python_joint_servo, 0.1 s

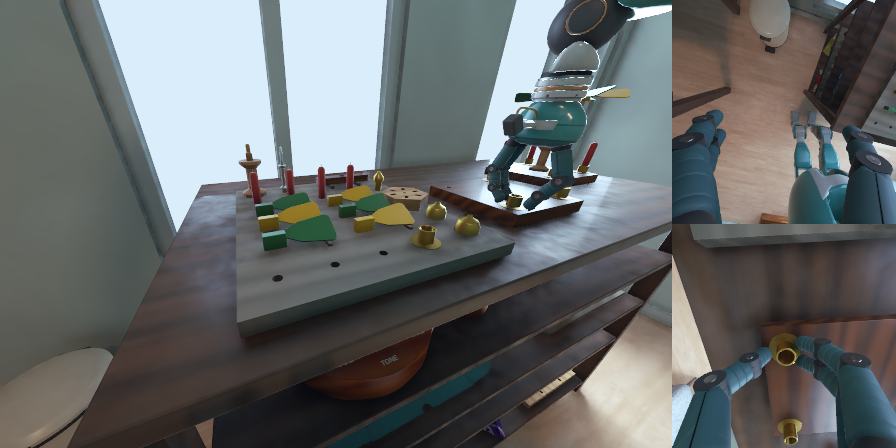R joints 103 129 -105 120 97 -63 22, 301 -530 47, 3 -1 -100, 97 -23 3, 27, tips 0 -22 145, 12 21 147, -12 21 146. L joints 114 74 -53 98 -72 115 -33, 472 243 299, 0 0 -100, 0 -100 0, 126, tips 0 75 145, 12 -74 147, -12 -74 147. Torso joints 409. Base. Head -35 25. Camera 175 -53 170, 74 -52 -42, -57 -82 0
right.servo_j([1.799, 2.253, -1.830, 2.087, 1.690, -1.096, 0.390])
right.gripper.move(0.027)
right.move_thumb(0.000, -0.022, 0.145)
right.move_index(0.012, 0.021, 0.147)
right.move_middle(-0.012, 0.021, 0.146)
left.servo_j([1.986, 1.287, -0.922, 1.712, -1.248, 2.007, -0.577])
left.gripper.move(0.126)
left.move_thumb(0.000, 0.075, 0.145)
left.move_index(0.012, -0.074, 0.147)
left.move_middle(-0.012, -0.074, 0.147)
torso.move(0.409)
base.move(0.000, 0.000, 0.000)
head.move(-0.611, 0.437)

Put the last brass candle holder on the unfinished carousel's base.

right.servo_j([1.802, 2.261, -1.816, 2.092, 1.697, -1.113, 0.389])
right.gripper.move(0.031)
right.move_thumb(0.000, -0.025, 0.145)
right.move_index(0.012, 0.024, 0.146)
right.move_middle(-0.012, 0.024, 0.146)
head.move(-0.609, 0.437)
